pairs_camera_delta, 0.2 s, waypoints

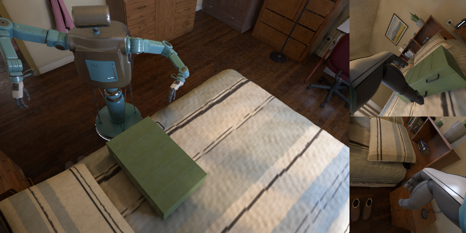R -881 -84 1309, -8 56 83, 1 83 -56, 36, tips 15 21 124, 21 72 125, 4 72 125. L -25 -121 1536, -24 93 26, 30 -19 93, 96, tips 15 12 123, 21 -101 126, 4 -107 126. Base. Camera 1409, 7 -61 -79

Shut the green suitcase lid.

R: position x=+0 y=+0 z=+0 grip=+1 thumb thumb_x=+0 thumb_y=-1 thumb_z=+1 index index_x=+0 index_y=+0 index_z=+0 middle middle_x=+0 middle_y=+0 middle_z=+0 | L: position x=+7 y=-21 z=-6 rotation rx=+3.5 ry=-0.7 rz=-2.7 thumb thumb_x=+0 thumb_y=+0 thumb_z=+1 index index_x=+0 index_y=-4 index_z=-1 middle middle_x=+0 middle_y=+0 middle_z=+0 | base forward=+0 left=+0 turn_left=+0.0
